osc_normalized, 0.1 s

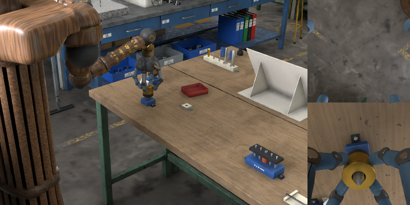R 702 -82 101, -1 0 -100, -33 94 0, 58, tips 0 -38 178, 38 0 178, 0 39 178, -39 0 178. L 446 579 291, 15 -1 -99, -39 -92 -5, 195, tips 0 110 179, 110 0 179, 0 -110 179, -110 0 179. Base. Camera -986 -1338 1094, 72 52 -46, 58 -81 0

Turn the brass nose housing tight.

[0.000, 0.000, 0.000, 0.000, 0.000, 0.000, 0.62, 0.000, 0.036, -0.010, -0.045, 0.000, -0.019, 0.000, -0.044, -0.022, 0.045, 0.000, -0.022, 0.000, 0.000, 0.000, 0.000, 0.000, 0.000, -1.00, 0.000, 0.000, 0.000, 0.000, 0.000, 0.000, 0.000, 0.000, 0.000, 0.000, 0.000, 0.000, 0.000, 0.000, 0.000]
